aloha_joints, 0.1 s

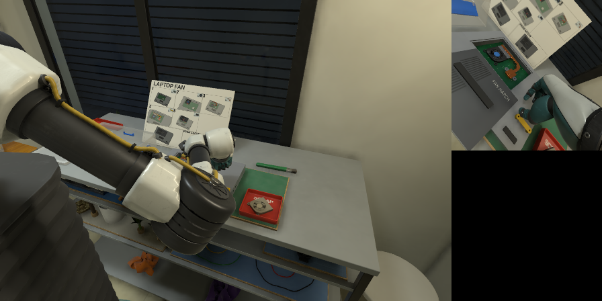R joints -20 55 105 44 -43 15, 380 -453 879, -2 2 -100, 100 4 -1, 9, tips 15 30 125, 15 64 125, 6 44 74, -10 40 66, -21 39 60. Torso joints 441. Base. Camera -274 -514 1406, 84 3 -54, 5 -100 1
[-0.354, 0.964, 1.834, 0.765, -0.753, 0.257, 0.10, 0.015, 0.030, 0.125, 0.015, 0.064, 0.125, 0.006, 0.044, 0.074, -0.010, 0.040, 0.066, -0.021, 0.039, 0.060, 0.441, 0.000, 0.000, 0.000]

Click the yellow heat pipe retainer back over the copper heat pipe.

[-0.517, 1.061, 1.859, 0.551, -0.647, 0.664, 0.10, 0.015, 0.029, 0.125, 0.015, 0.065, 0.125, 0.005, 0.044, 0.074, -0.010, 0.039, 0.066, -0.020, 0.039, 0.060, 0.441, 0.000, 0.000, 0.000]
